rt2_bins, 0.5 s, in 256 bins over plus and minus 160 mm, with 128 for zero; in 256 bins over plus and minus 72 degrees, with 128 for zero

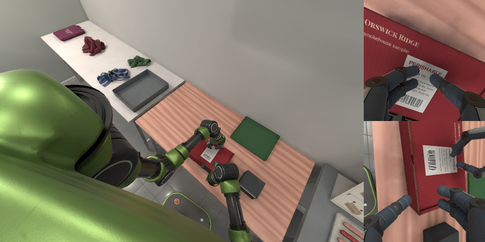R 372 4 157, 50 17 -85, 86 -11 49, 40, tips 0 -29 146, 12 28 147, -12 28 147. L 523 61 112, -1 0 -100, 21 -98 -1, 16, tips 0 17 145, 12 -16 146, -12 -16 146. Base. Camera 92 38 1004, 46 30 -84, 54 -84 0

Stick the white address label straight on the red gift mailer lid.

0 126 124 130 128 127 128 173 128 128 128 128 128 128 128 128 128 129 127 128 128 128 132 219 128 128 128 128 128 128 128 128 128 128 128 128
